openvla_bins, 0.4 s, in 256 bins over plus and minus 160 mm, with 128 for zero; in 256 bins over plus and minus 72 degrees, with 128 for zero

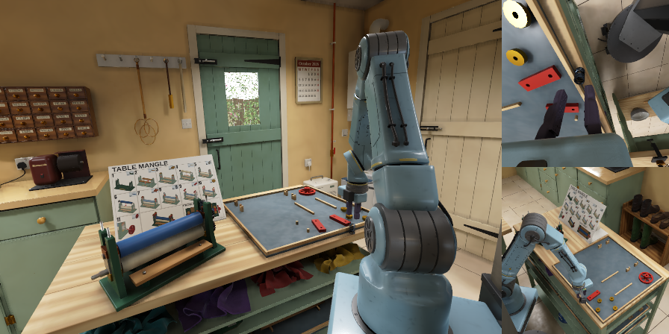R 363 166 812, 5 97 22, 26 20 -94, 28. Base. Camera 1291, -6 -98 -21

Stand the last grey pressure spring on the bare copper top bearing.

123 126 129 131 176 138 101 128 128 128
